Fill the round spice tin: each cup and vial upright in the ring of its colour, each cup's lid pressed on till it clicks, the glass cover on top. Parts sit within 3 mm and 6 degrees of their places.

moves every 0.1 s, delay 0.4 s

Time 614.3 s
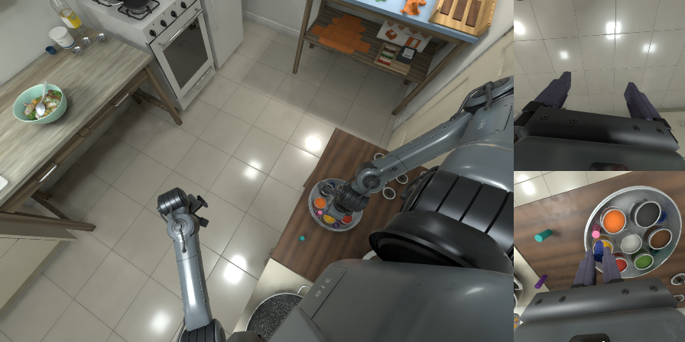C569 R574702289500600500553500585017e624579318 L440698282500600500431500428094e469644197

R518504535
R513505525
R507504513
hold
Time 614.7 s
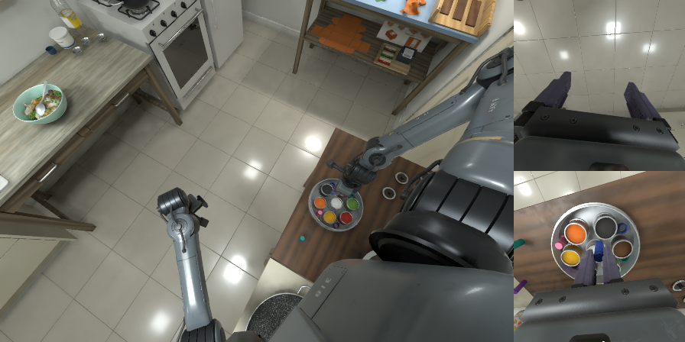C569 R585702313500600500553500585017e619564324 L440698282500600500431500428094e469644197

hold
hold
R500512499
R500523499
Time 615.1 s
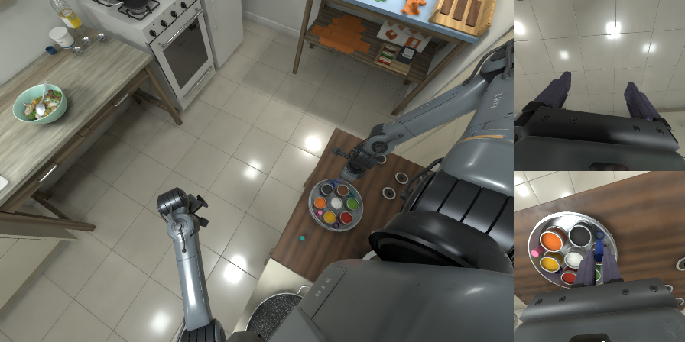C569 R590703322500600500553500585017e619564325 L440698282500600500431500428094e469644197

R500524499
R500519500
R500515501
R500512500
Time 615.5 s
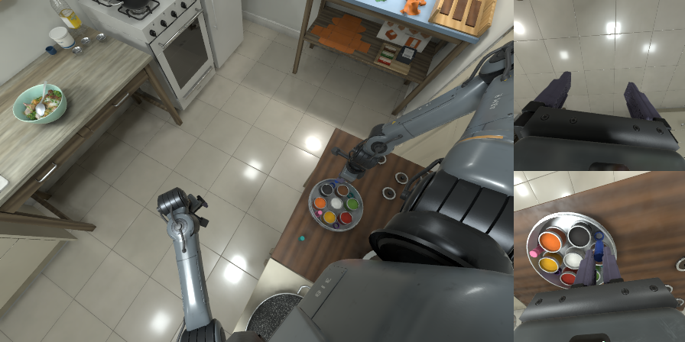C569 R590707322500600500553500585017e621570322 L440698283500600500431500428094e469644197

R499511500
R500512500
R500510500
R500507500
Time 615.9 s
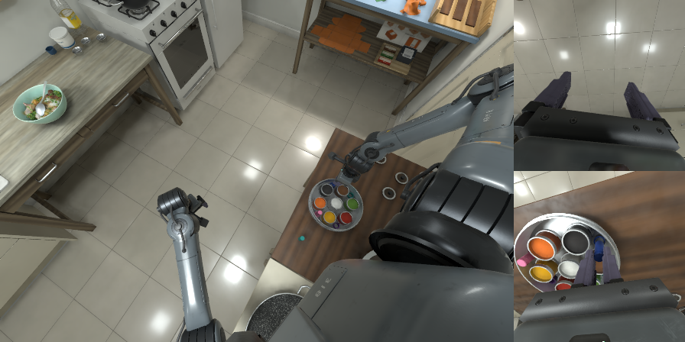C569 R590715322500600500553500585017e623576320 L440698282500600500431500428094e469644197

hold
R500501500
hold
hold
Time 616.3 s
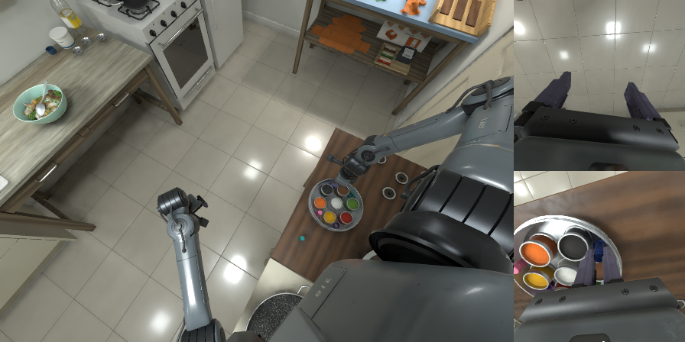C569 R589719321500600500553500585017e624582318 L440698282500600500431500428094e469644197

R500500500
hold
hold
hold
R500500500500500500510
R500500500500500500508
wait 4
R500495500
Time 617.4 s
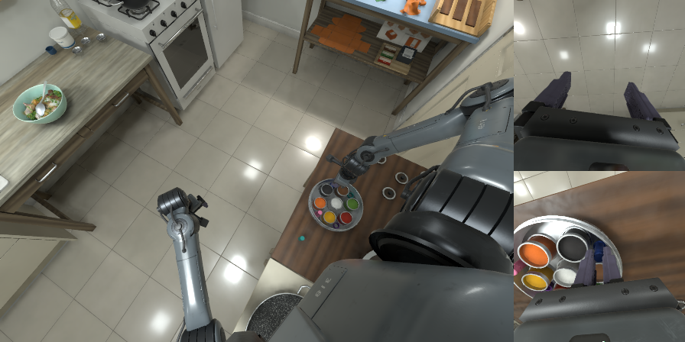C569 R590720322500600500553500585021e624582317 L440698282500600500431500428094e469644197

R500484500
R496477494
R486479479
R476487464500500500509
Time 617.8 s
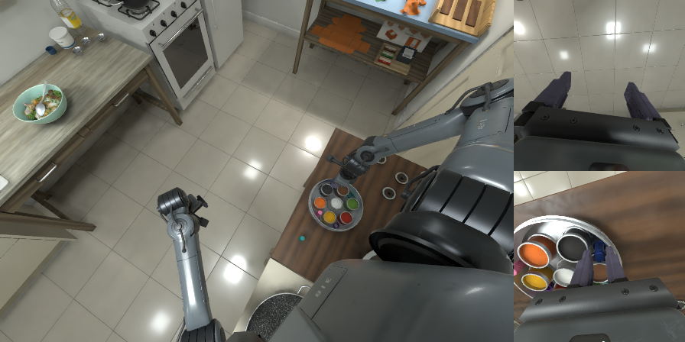C569 R589719321500600500553500585025e623582318 L440698282500600500431500428094e469644197

R470495457
R468499456
R468500456
R469500456
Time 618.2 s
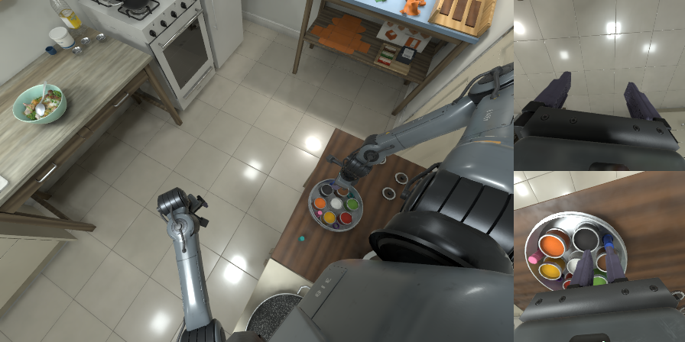C569 R584711313500600500553500585025e623575320 L440698282500600500431500428094e469644197

R469500456
R469500456
R469500455
R469501456
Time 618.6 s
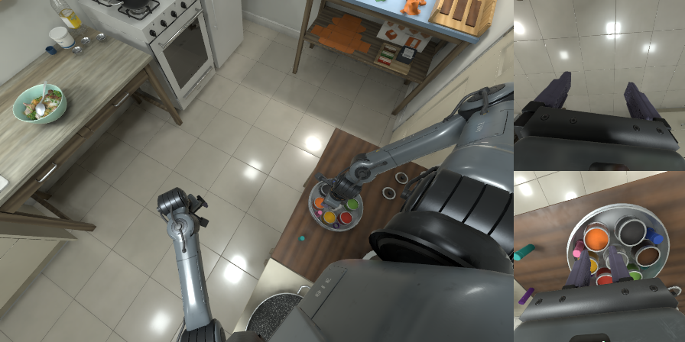C569 R570710294500600500553500585034e624588314 L440698282500600500431500428094e469644197

R469501457
R473503462
R481510473
R489513484
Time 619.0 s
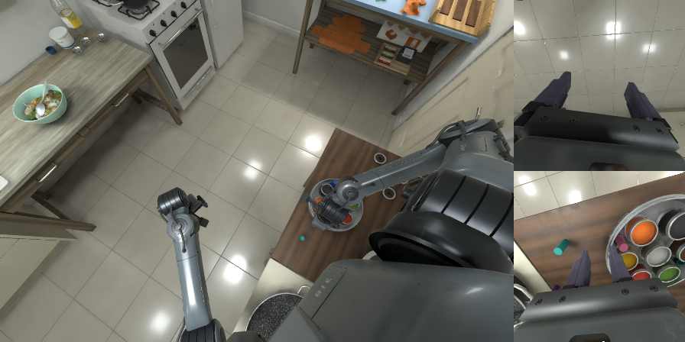C569 R556711274500600500553500585034e623606304 L440698282500600500431500428094e469644197

R496507493
hold
hold
hold
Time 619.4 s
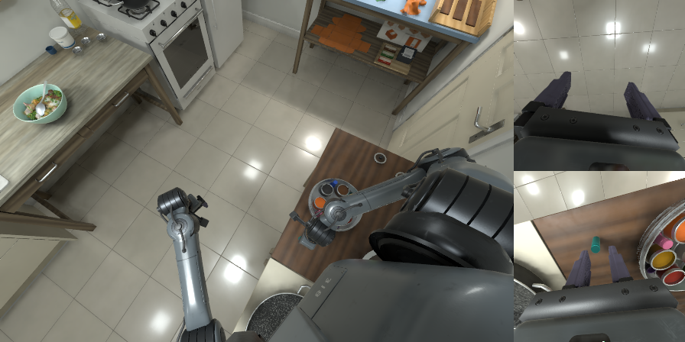C569 R548713262500600500553500585034e619616297 L440698282500600500431500428094e469644197

R500508501
R501516501
R500515501
R500511500500500500479
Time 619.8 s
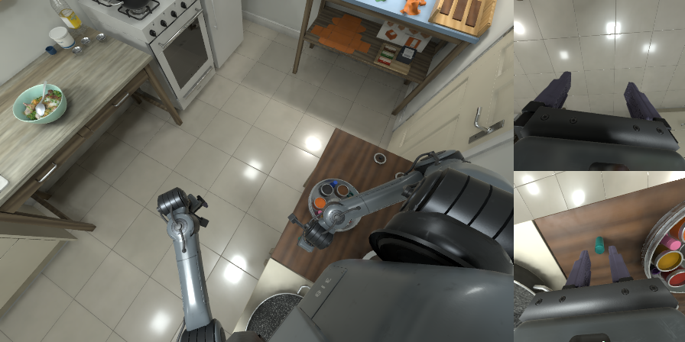C569 R547714261500600500553500585034e618618296 L440698282500600500431500428094e469644197

R500506500
R500503500
hold
hold
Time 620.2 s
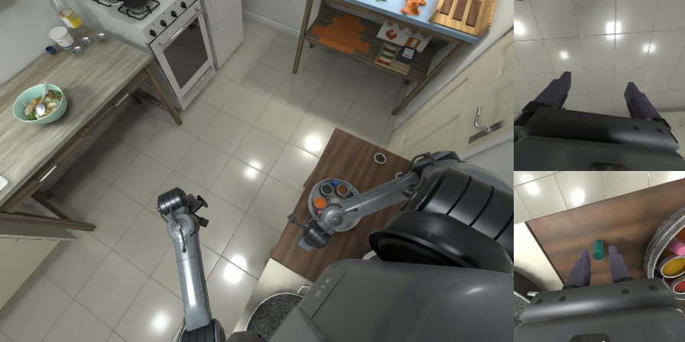C569 R547720262500600500553500585034e616620296 L440698282500600500431500428094e469644197

hold
hold
hold
hold
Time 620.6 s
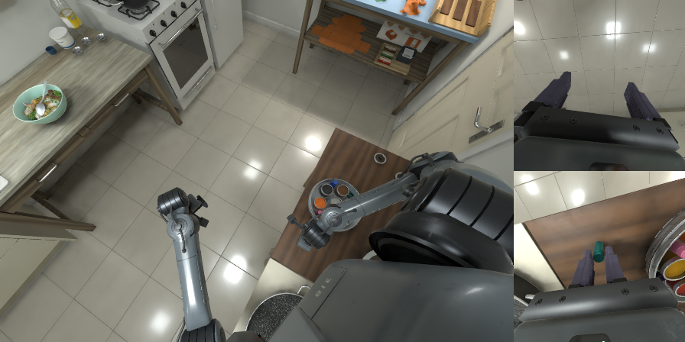C569 R547721262500600500553500585017e616620296 L440698282500600500431500428094e469644197

R501487500
R502474501
R508466506e515483503
R516463513
R528471521
R536482528
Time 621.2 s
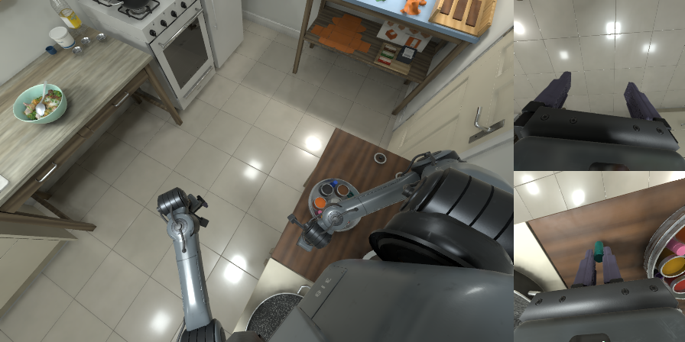C569 R548717262500600500553500585017e617619296 L440698282500600500431500428094e469644197

R540491531
R541497532
R541499532
R541500532
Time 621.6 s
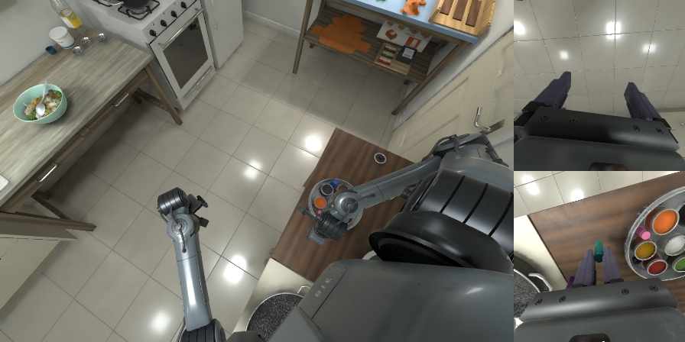C569 R556704269500600500553500585017e624607302 L440698282500600500431500428094e469644197

R541500532
R541500532
R541500532
R541500532
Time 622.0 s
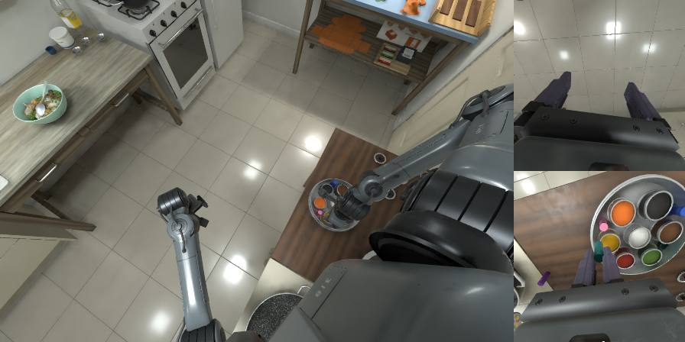C569 R574702282500600500553500585017e625584315 L440698282500600500431500428094e469644197

R540501531
R537502529
R530504523
R522505516
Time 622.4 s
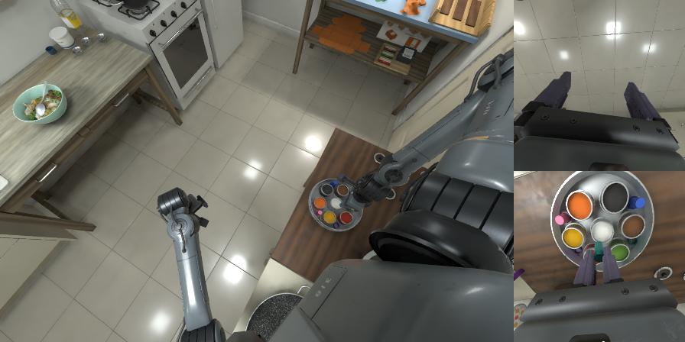C569 R595702298500600500553500585017e619564324 L440698282500600500431500428094e469644197

R511504508
hold
R500500500
hold
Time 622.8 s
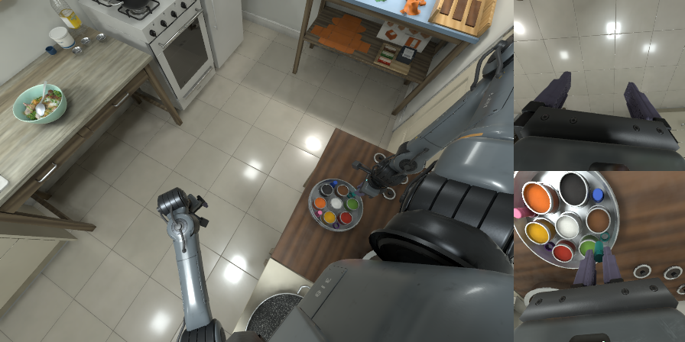C569 R607703308500600500553500585017e617560326 L440698282500600500431500428094e469644197

R500502500
R500511500
R500521499
R500522500
R501519500
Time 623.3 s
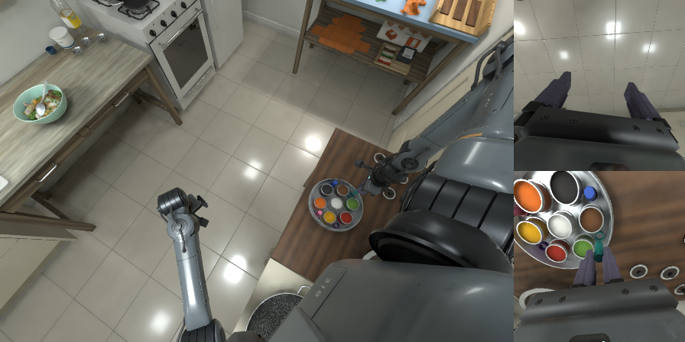C569 R609704309500600500553500585017e618561325 L440698282500600500431500428094e469644197

R501515501
R500512500
R499511500
R500511500
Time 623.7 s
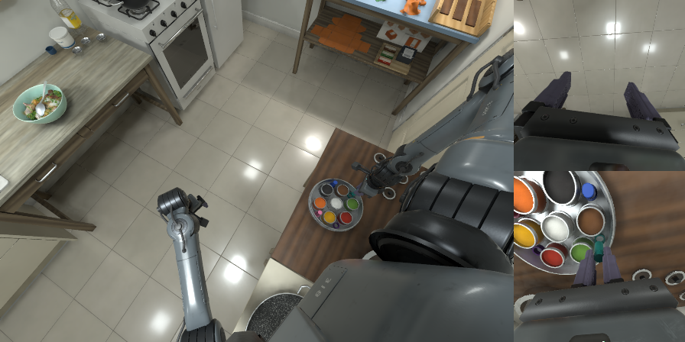C569 R609712309500600500553500585017e622569321 L440698282500600500431500428094e469644197

R500510499
R500507500
R500503500
hold
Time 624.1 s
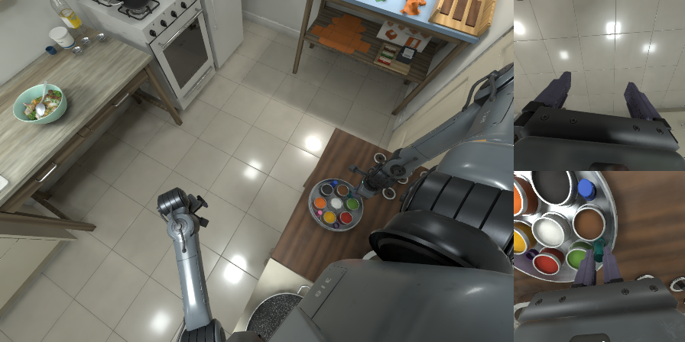C569 R609717309500600500553500585017e624573319 L440698282500600500431500428094e469644197

hold
R500501500500500500510
R500501500500500500508
hold
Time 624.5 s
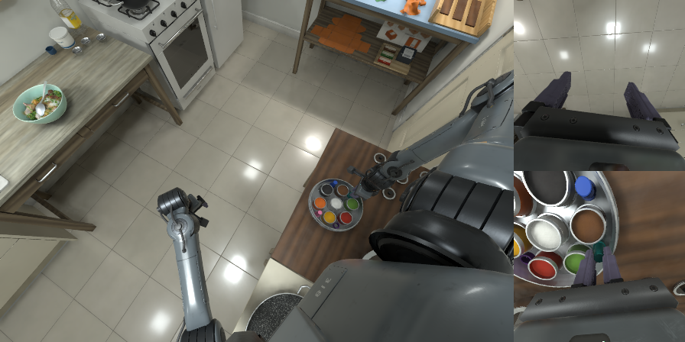C569 R609720309500600500553500585017e625577318 L440698282500600500431500428094e469644197

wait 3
R500493500
R500481499
R495476489500501500500
R486479472500503500500
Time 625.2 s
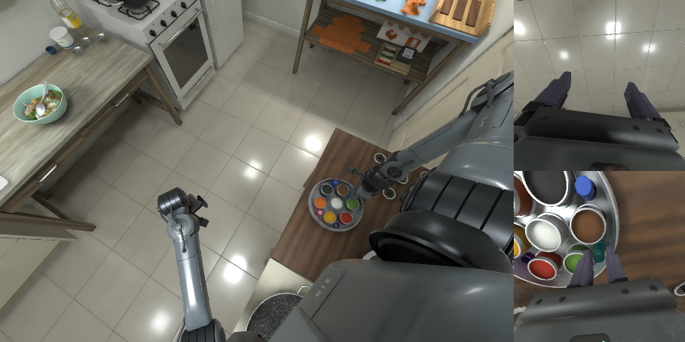C569 R609721309500600500553500585025e625577317 L440698282500600500431500428094e469644197

R480487457499504500509
R478495452500504500500
R477500452500505500500
R476501452500505500500
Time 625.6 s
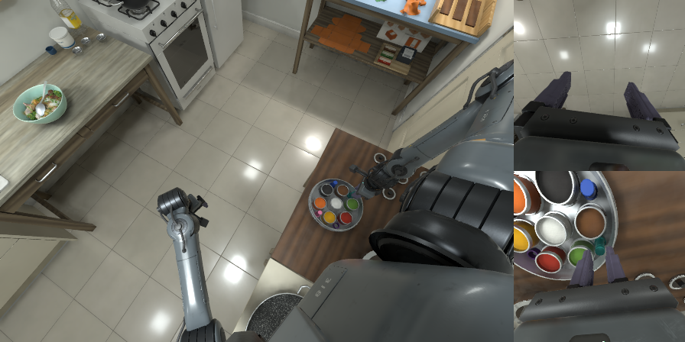C569 R608714308500600500554500584025e623571321 L440698283500600500431500428094e469644197

R477500452500504500500
R477500451500504500500
R477500451500504500500
R477500452500504500500e514532464
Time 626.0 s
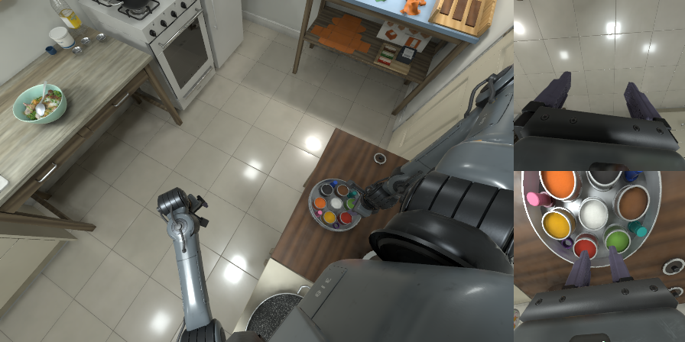C569 R598711285500600500560500580034e626577316 L440698282500600500431500428094e469644197

R477500452500505501500
R477500451500505501500
R477500452500504500500
R477500452500504500500
